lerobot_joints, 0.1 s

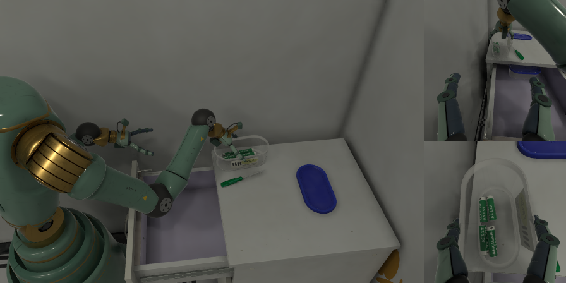R joints 39 17 -10 92 -7 -89 134, 533 -277 699, 49 -41 -77, -63 -77 0, 83, tips 0 -47 97, 0 48 95. L joints -2 -2 -36 132 5 -52 76, 349 -83 749, 71 -64 -31, -67 -74 0, 83, tips 0 50 96, 0 -49 97. Torso joints 198. Camera -87 -693 1481, 53 46 -71, 64 -77 -1
{"right_j1.pos": 39.1, "right_j2.pos": 17.4, "right_j3.pos": -10.3, "right_j4.pos": 92.0, "right_j5.pos": -7.3, "right_j6.pos": -88.9, "right_j7.pos": 134.1, "right_grip.pos": 100, "right_thumb_x.pos": 0.0, "right_thumb_y.pos": -47.5, "right_thumb_z.pos": 96.6, "right_index_x.pos": 0.0, "right_index_y.pos": 47.8, "right_index_z.pos": 95.4, "left_j1.pos": -1.6, "left_j2.pos": -2.3, "left_j3.pos": -35.7, "left_j4.pos": 131.6, "left_j5.pos": 5.0, "left_j6.pos": -51.6, "left_j7.pos": 76.1, "left_grip.pos": 100, "left_thumb_x.pos": 0.0, "left_thumb_y.pos": 49.6, "left_thumb_z.pos": 96.4, "left_index_x.pos": 0.0, "left_index_y.pos": -49.3, "left_index_z.pos": 96.7, "t1.pos": 198.4}

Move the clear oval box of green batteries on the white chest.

{"right_j1.pos": 39.3, "right_j2.pos": 17.5, "right_j3.pos": -10.3, "right_j4.pos": 92.4, "right_j5.pos": -7.3, "right_j6.pos": -89.7, "right_j7.pos": 133.8, "right_grip.pos": 100, "right_thumb_x.pos": 0.0, "right_thumb_y.pos": -57.5, "right_thumb_z.pos": 91.6, "right_index_x.pos": 0.0, "right_index_y.pos": 56.8, "right_index_z.pos": 92.4, "left_j1.pos": -1.8, "left_j2.pos": -2.4, "left_j3.pos": -35.9, "left_j4.pos": 131.7, "left_j5.pos": 4.8, "left_j6.pos": -51.6, "left_j7.pos": 76.0, "left_grip.pos": 100, "left_thumb_x.pos": 0.0, "left_thumb_y.pos": 49.7, "left_thumb_z.pos": 96.4, "left_index_x.pos": 0.0, "left_index_y.pos": -49.4, "left_index_z.pos": 96.7, "t1.pos": 198.4}
